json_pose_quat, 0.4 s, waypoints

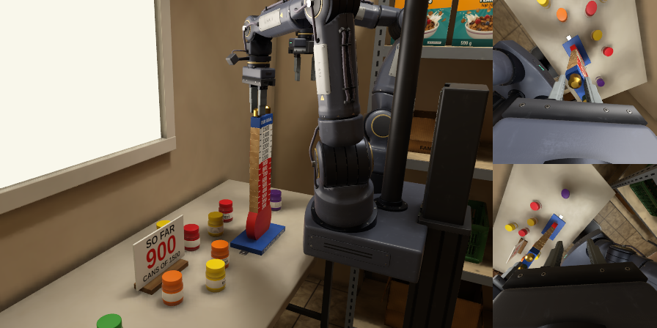R 302 -199 511, 0 0 -100, -72 -70 0, 46. L 361 31 431, 0 0 -100, 83 -56 0, 36. Base. Camera -143 1066 626, 44 -85 -30, -89 -47 1
{"right": {"position": [0.302, -0.199, 0.511], "rotation": [0.000, -0.921, 0.389, -0.001], "gripper": 0.046}, "left": {"position": [0.361, 0.031, 0.431], "rotation": [0.001, -0.884, -0.467, 0.001], "gripper": 0.036}, "base": [0.000, 0.000, 0.000]}

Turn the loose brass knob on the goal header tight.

{"left": {"position": [0.361, 0.030, 0.431], "rotation": [0.000, -0.588, -0.809, -0.001]}}
